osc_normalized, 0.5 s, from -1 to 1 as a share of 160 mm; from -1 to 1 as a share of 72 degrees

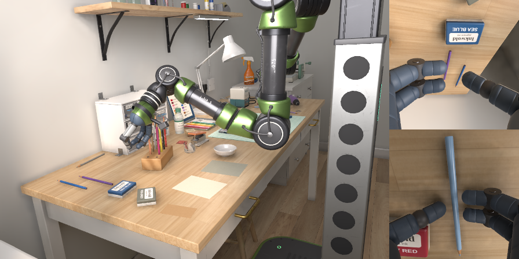R 433 -793 742, 0 0 -100, -7 100 0, 17, tips 0 -18 129, 12 17 131, -12 17 131. L 460 397 876, 38 18 -91, -12 98 14, 17, tips 0 17 130, 12 -16 131, -12 -17 131. Base. Camera -189 1055 1188, 51 -81 -28, -85 -52 -6

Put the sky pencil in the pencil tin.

[0.000, 0.000, 0.000, 0.000, 0.000, 0.000, 1.00, 0.000, 0.056, 0.000, 0.000, -0.058, 0.001, 0.000, -0.058, 0.001, 0.000, 0.000, 0.000, 0.000, 0.000, 0.000, 0.72, 0.000, 0.000, 0.000, 0.000, 0.000, 0.000, 0.000, 0.000, 0.000, 0.000, 0.000, 0.000]
